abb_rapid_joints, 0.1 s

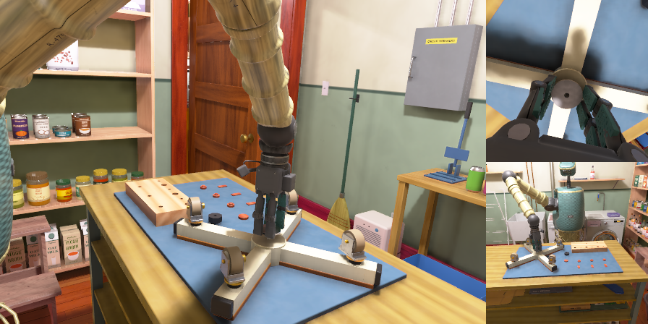R joints 138 37 22 110 -59 -51 -81, 698 -307 100, 0 0 -100, 87 50 0, 49. Torso joints 642. Base. Camera 205 -921 449, 54 81 -25, 84 -54 5
MoveAbsJ [137.7,37.0,22.0,110.0,-59.0,-50.9,-81.2], vmax, fine, tool0;
g_MoveTo 49.3;
Set_torso [641.9];
Set_base [0.0,0.0,0.0];

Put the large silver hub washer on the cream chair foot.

MoveAbsJ [137.6,37.0,21.9,110.1,-59.1,-50.6,-81.1], vmax, fine, tool0;
g_MoveTo 39.5;
